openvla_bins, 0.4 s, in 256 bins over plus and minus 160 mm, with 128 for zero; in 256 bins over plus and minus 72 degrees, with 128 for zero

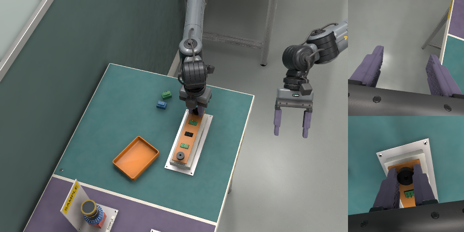R 76 -20 1463, 8 53 85, 91 30 -27, 24. L 332 45 1223, -6 98 17, -99 -8 14, 68. Base. Camera 1302, -8 -53 -85

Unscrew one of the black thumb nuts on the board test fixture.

129 128 128 122 84 57 38 128 128 128 128 128 128 184 128 128 128
